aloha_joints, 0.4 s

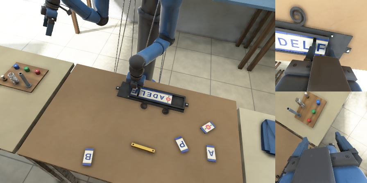R joints 15 0 142 0 -113 10, 435 -311 215, 46 -13 -88, -41 -91 -8, 94. L joints 7 -18 124 0 -106 19, 315 243 19, 0 -1 -100, 43 -90 0, 36. Torso joints 733. Base. Camera 814 622 843, -49 -35 -80, -64 76 6
[0.119, -0.319, 2.168, 0.006, -1.850, 0.327, 0.38, 0.260, -0.001, 2.478, -0.003, -1.980, 0.181, 1.00, 0.733, 0.000, 0.000, 0.000]

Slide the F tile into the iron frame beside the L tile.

[0.130, -0.326, 2.172, -0.002, -1.844, 0.314, 0.49, 0.259, -0.001, 2.479, -0.004, -1.981, 0.181, 1.00, 0.733, 0.000, 0.000, 0.000]
